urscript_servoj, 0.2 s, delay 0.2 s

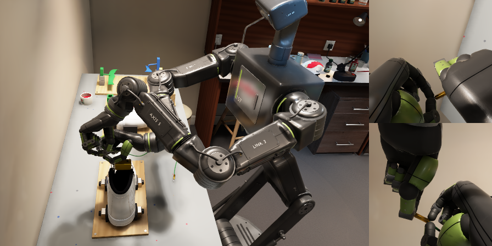R joints 75 0 -94 86 -3 -100 150, 601 67 1040, 82 27 -51, 49 -79 36, 0, tips 17 37 106, 19 54 108, 6 44 74, -10 40 66, -21 39 59. L joints 76 15 -59 80 37 -94 6, 614 91 1063, 13 47 -87, -84 52 16, 0, tips 18 -38 106, 19 -51 108, 7 -45 63, -10 -42 56, -22 -42 51. Torso joints 451. Base. Camera 655 782 1657, -33 -76 -56, -94 32 11
servoj([1.3020, 0.0082, -1.6451, 1.4965, -0.0536, -1.7536, 2.6254]) # right
rq_move(255) # right
set_thumb([0.017, 0.037, 0.106]) # right
set_index([0.019, 0.054, 0.108]) # right
set_middle([0.006, 0.044, 0.074]) # right
set_ring([-0.010, 0.040, 0.066]) # right
set_little([-0.021, 0.039, 0.059]) # right
servoj([1.3301, 0.2545, -1.0269, 1.4011, 0.6460, -1.6436, 0.1026]) # left
rq_move(255) # left
set_thumb([0.018, -0.038, 0.106]) # left
set_index([0.019, -0.051, 0.108]) # left
set_middle([0.007, -0.045, 0.063]) # left
set_ring([-0.010, -0.042, 0.056]) # left
set_little([-0.022, -0.042, 0.051]) # left
set_torso([0.451])
set_base([0.000, 0.000, 0.0000])

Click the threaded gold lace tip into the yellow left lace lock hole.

servoj([1.3010, 0.0082, -1.6457, 1.4952, -0.0544, -1.7528, 2.6263]) # right
set_thumb([0.018, 0.039, 0.104]) # right
set_index([0.020, 0.049, 0.106]) # right
set_middle([0.006, 0.044, 0.072]) # right
set_ring([-0.010, 0.040, 0.064]) # right
set_little([-0.021, 0.039, 0.057]) # right
set_thumb([0.020, -0.053, 0.097]) # left
set_index([0.022, -0.037, 0.097]) # left
set_middle([0.007, -0.046, 0.063]) # left
set_ring([-0.011, -0.043, 0.055]) # left
set_little([-0.022, -0.041, 0.051]) # left
